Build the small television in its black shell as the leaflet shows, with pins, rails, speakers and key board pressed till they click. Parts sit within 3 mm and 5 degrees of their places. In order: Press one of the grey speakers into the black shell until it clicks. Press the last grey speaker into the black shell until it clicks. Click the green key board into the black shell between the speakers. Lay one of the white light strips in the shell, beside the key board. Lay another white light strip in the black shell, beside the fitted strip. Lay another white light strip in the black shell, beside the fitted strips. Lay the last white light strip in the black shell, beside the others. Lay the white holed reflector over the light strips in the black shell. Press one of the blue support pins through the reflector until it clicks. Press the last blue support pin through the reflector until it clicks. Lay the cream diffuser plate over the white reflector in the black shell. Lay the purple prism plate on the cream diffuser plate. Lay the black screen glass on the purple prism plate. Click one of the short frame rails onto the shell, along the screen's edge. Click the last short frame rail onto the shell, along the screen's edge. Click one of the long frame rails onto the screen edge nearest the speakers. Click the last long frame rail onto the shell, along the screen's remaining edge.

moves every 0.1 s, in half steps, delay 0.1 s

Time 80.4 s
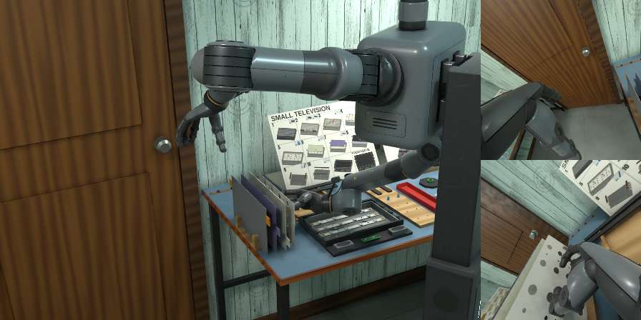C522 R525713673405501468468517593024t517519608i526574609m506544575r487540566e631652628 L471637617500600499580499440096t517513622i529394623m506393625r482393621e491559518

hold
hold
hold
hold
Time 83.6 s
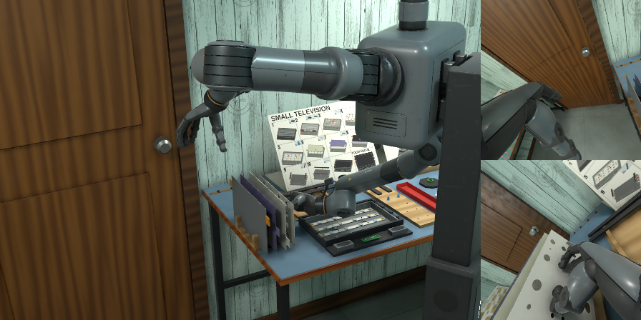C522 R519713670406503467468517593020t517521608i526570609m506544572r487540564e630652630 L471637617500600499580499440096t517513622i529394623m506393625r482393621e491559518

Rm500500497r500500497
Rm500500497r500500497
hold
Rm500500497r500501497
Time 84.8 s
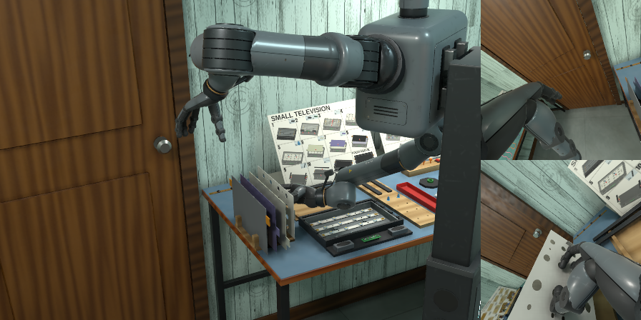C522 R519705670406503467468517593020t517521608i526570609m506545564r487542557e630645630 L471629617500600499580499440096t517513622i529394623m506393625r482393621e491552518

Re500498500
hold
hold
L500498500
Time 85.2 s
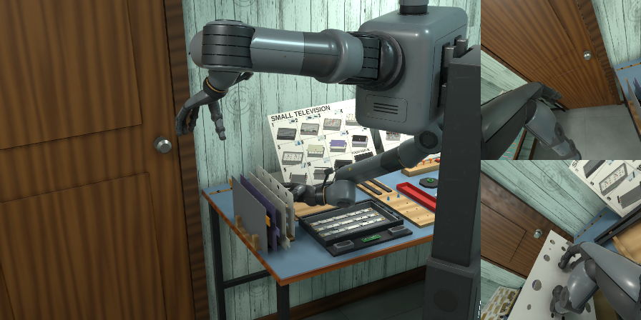C522 R519705671406503467468517593020t517521608i526570609m506545564r487542557e630643630 L471628617500600499580499440096t517513622i529394623m506393625r482393621e491550518

R502496499
R502486499
R502476499499502498500
R508476497500510488500
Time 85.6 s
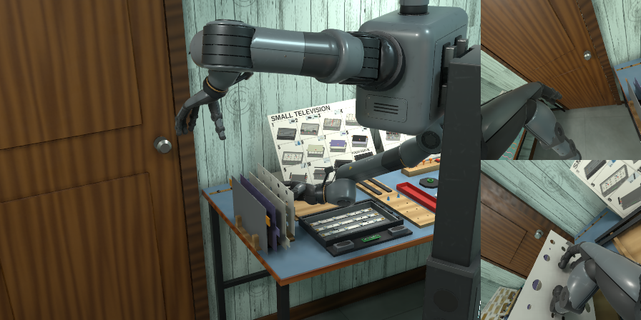C522 R519703671405503467468517593020t517521608i526570609m506545564r487542557e631643630 L471628617500600499580499440096t517513622i529394623m506393625r482393621e491550518

R515478498502520480500
R520482494500526477500
R523488495497528476500
R527492497497528476500
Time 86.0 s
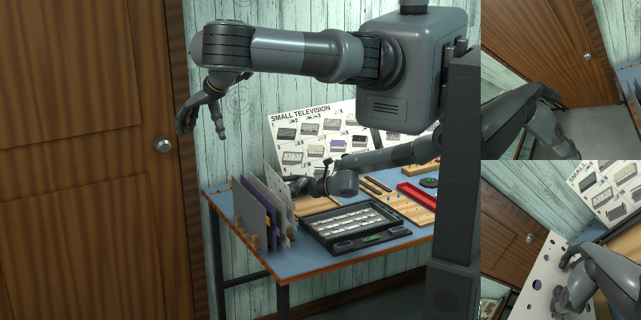C522 R524699670403520484489522597020t517521608i526570609m506545564r487542557e642641622 L471628617500600499580499440096t517513622i529394623m506393625r482393621e491550518

R529494498495528477500
R531496497492526476500
R531498497492526476500e518490477
R532498499492528476500e513492483
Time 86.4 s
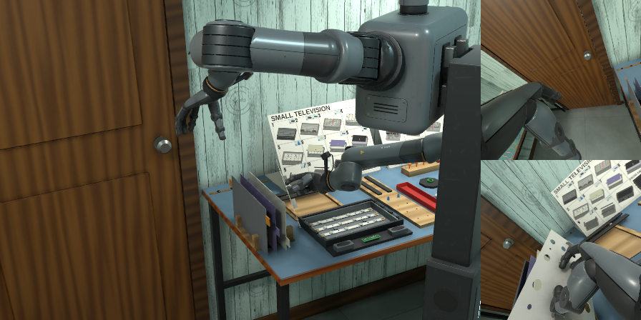C522 R530699671406535500509526596020t517521608i526570609m506545564r487542557e646639617 L471628617500600499580499440096t517513622i529394623m506393625r482393621e491550518

R534500498491528478500e510492486
R535502499490526476500e509494492
R536504501488526477500e505498497
R535504499488526477500e503500501
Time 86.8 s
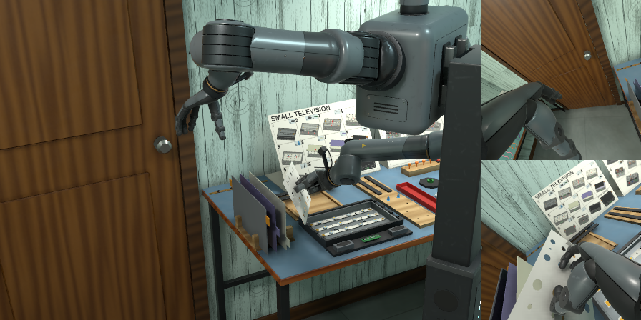C522 R539700671417553516536529589020t517521608i526570609m506545564r487542557e649637614 L471628617500600499580499440096t517513622i529394623m506393625r482393621e491550518

R536506501488526477500e499502506
R536506501486524478500e497504511
R537506503485524476500e495506515
R537508503485524476500e490506518
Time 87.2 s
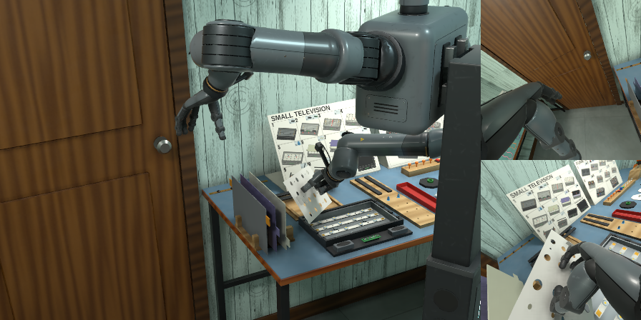C522 R546701671429567524554530579020t517521608i526570609m506545564r487542557e649637614 L471628617500600499580499440096t517513622i529394623m506393625r482393621e491550518

R537510503485524476500e488508519
R537512503482524476500e486510523
R537512503482522476500e483510522
R536514505482522476500e477508512
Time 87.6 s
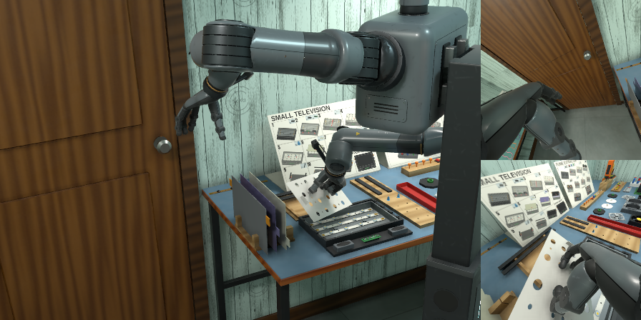C522 R556704671449582526574526562020t517521608i526570609m506545564r487542557e646639619 L471628617500600499580499440096t517513622i529394623m506393625r482393621e491550518

R539516506482522476500
R538516504482522476500
R538518504481520474500
R536520505481520474500
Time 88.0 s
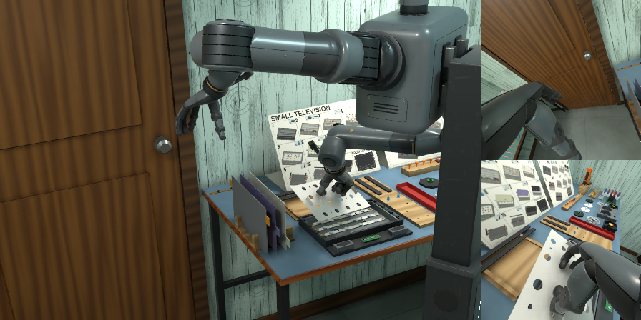C522 R566708672469593520587519546020t517521608i526570609m506545564r487542557e640640619 L471628617500600499580499440096t517513622i529394623m506393625r482393621e491550518

R536522505481520474500
R538528504481520474500e471508525
R539532506480518475500e474508533
R539540506481518477500e472508534
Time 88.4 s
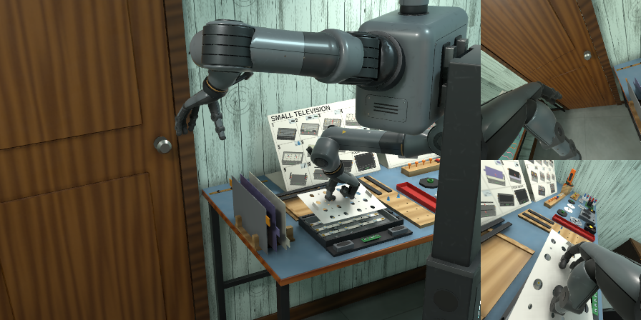C522 R575714672490599509595507531020t517521608i526570609m506545564r487542557e634642623 L471628617500600499580499440096t517513622i529394623m506393625r482393621e491550518

R535546504483516477500e469506534
R524544504488510484500e474504526
R512534504493504493500
R503518501498502497500
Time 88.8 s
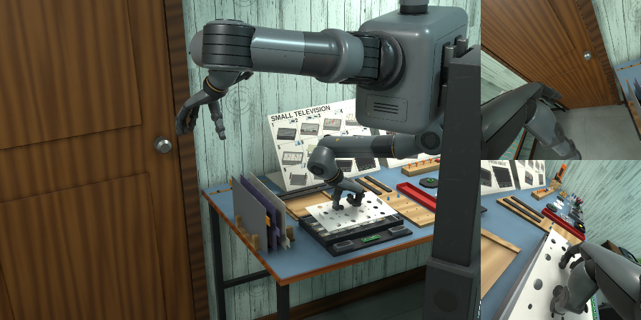C522 R580723673502600500597498523020t517521608i526570609m506545564r487542557e628643628 L471628617500600499580499440096t517513622i529394623m506393625r482393621e491550518

R502504499
hold
hold
R496512498
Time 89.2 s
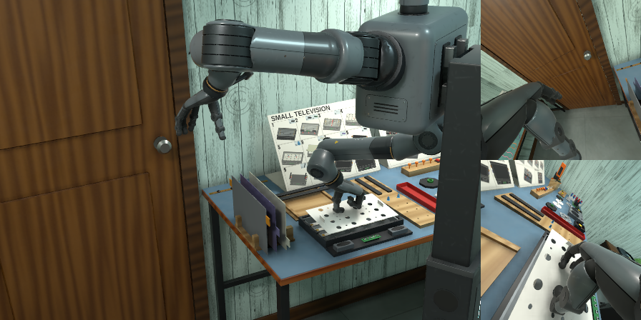C522 R581724673503600500597497522020t517521608i526570609m506545564r487542557e628643628 L471628617500600499580499440096t517513622i529394623m506393625r482393621e491550518

R493524497500502500500e488502515
R493528497e488502519
R499528498
R500524500
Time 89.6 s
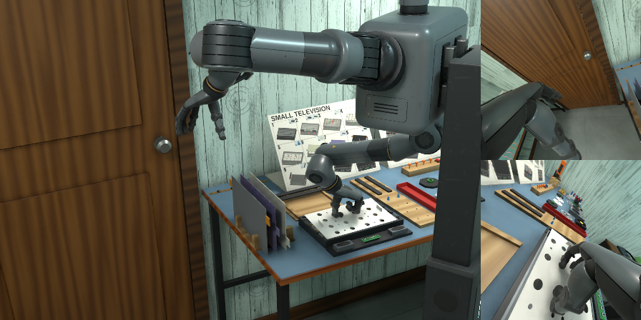C522 R579730672503600500598497521020t517521608i526570609m506545564r487542557e625643631 L471628617500600499580499440096t517513622i529394623m506393625r482393621e491550518

R502518499
R500514500
R500514500
R500510500
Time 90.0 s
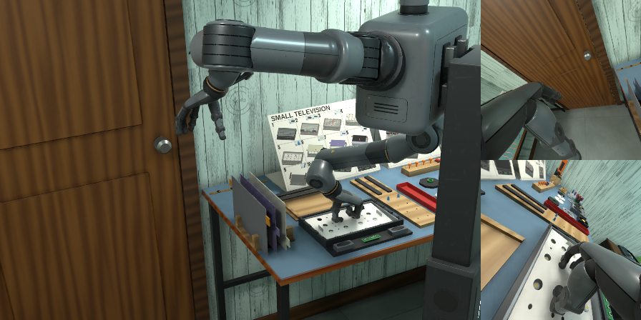C522 R580733672503600500598497521020t517521608i526570609m506545564r487542557e624643632 L471628617500600499580499440096t517513622i529394623m506393625r482393621e491550518

hold
hold
hold
R500500500500500500500
hold
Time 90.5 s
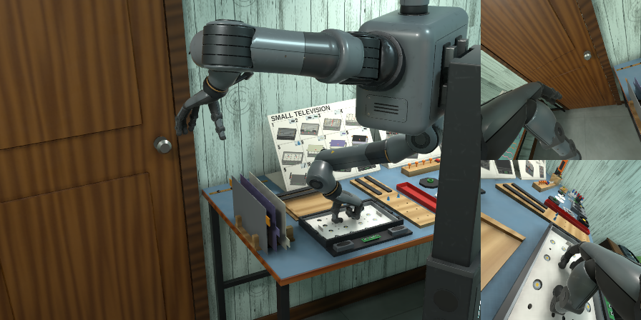C522 R579733672502600500598498521020t517521607i526571610m506545564r487542557e624643632 L471628617500600499580499440096t517513622i529394623m506393625r482393621e491550518

hold
hold
R500500500
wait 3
Rt501504499i499494498r500501500
R500502500t500501500i500498500r500501500
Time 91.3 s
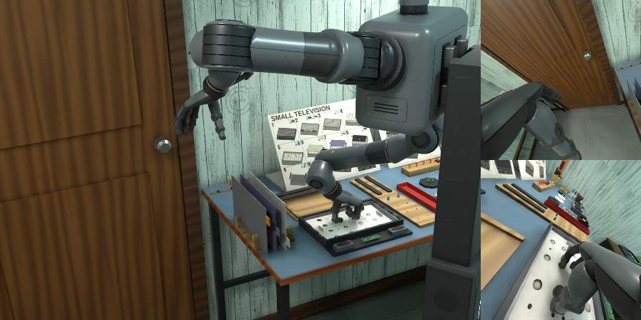C522 R579733672502600500598498521020t517521608i526570610m506545564r487542557e624643632 L471628617500600499580499440096t517513622i529394623m506393625r482393621e491550518

R501504502t500499500i500501500r500499500
Rt500498500i500502500r500499500
Rt500497500i500503500
Rt500496500i500503500
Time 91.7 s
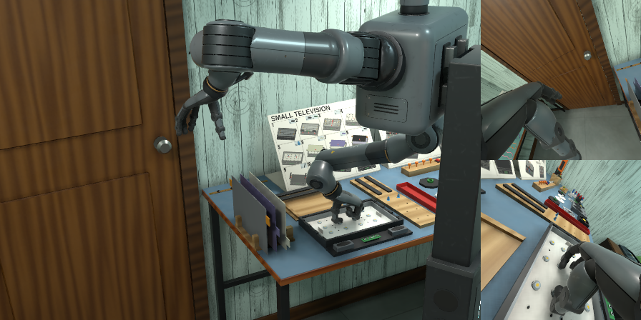C522 R579733672502600500598498521021t517520607i526572609m506545564r487542557e624643632 L471628617500600499580499440096t517513622i529394623m506393625r482393621e491550518

Ri500504500
Rt500497501
R502502499i500503501
Rt500498501
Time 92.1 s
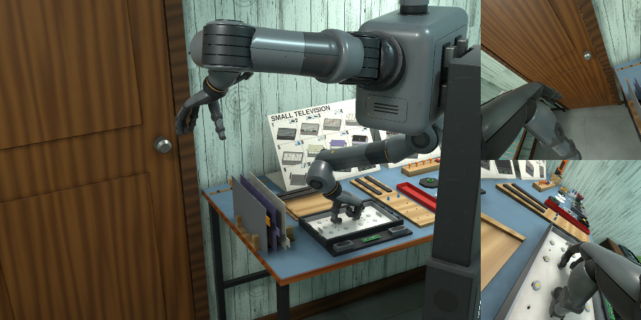C522 R580733672502600501598498521026t517518607i527575609m506545564r487542557e624643632 L471628617500600499580499440096t517513622i529394623m506393625r482393621e491550518

R502498499499498498500i500502501
R503480501499496498500t500498501
R505462504500490500500t500499500m500500501
R511460507500480500500t501501500i500499499m500499505r500499505
R515466509500472500500m500498507
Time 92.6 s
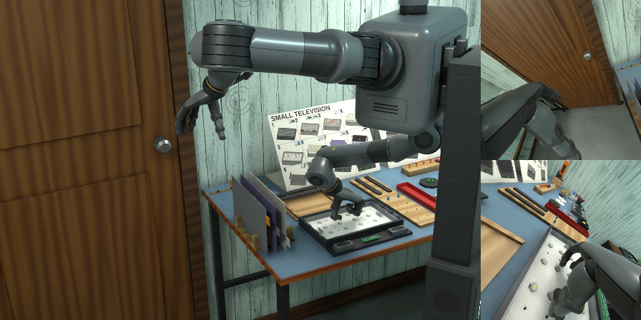C522 R580729673503600500597497525028t517516608i527576610m506545564r487542557e627643631 L470628617500600499580499440096t517513622i529394623m506393625r482393621e491550518

R516472511500468500500t500502500m500499507r500500506
R516474511500470500500i500499500m500500506r500500505
R513480509499474498500t500501500r500500504
R509484506499480498500
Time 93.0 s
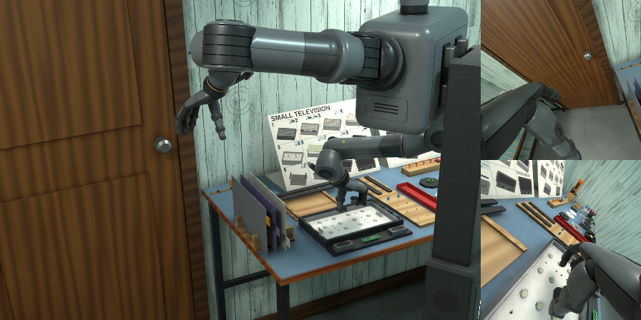C522 R584722675502600501588498548025t517518608i527575609m506543573r487541565e639642631 L471628617500600499580499440096t517513622i529394623m506393625r482393621e491550518

R504492502500490500500
Rm500500501r500500501
R500500500
hold
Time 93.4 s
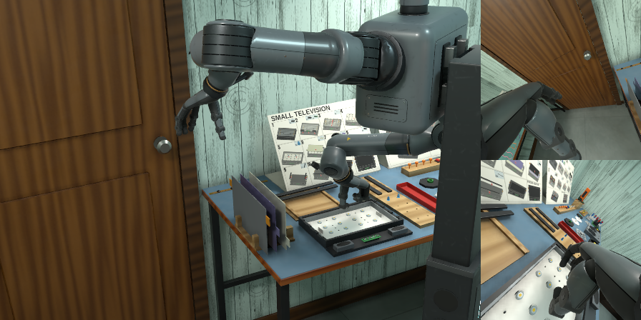C522 R584720676502600501584498554024t517518608i527575609m506544575r487541567e641642631 L471628617500600499580499440096t517513622i529394623m506393625r482393621e491550518

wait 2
R501500502503500501500
R505502511507498500500
R509504530515496502500
R515504550525494503500
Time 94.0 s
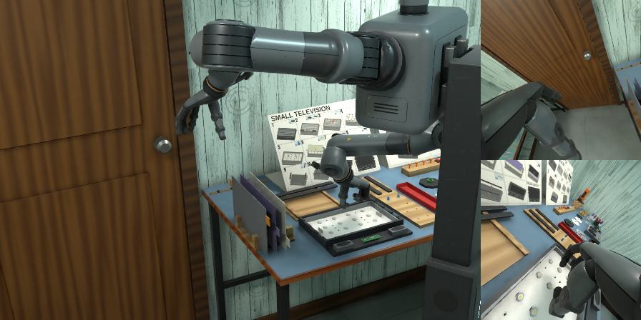C522 R585720677502600503584496554024t517518608i527575609m506544575r487541567e641642631 L471628617500600499580499440096t517513622i529394623m506393625r482393621e491550518

R521502567535490506500e522496505
R523496582543484508500e526494500
R525486596550478509500e532492501
R521476600554470511500e535488504
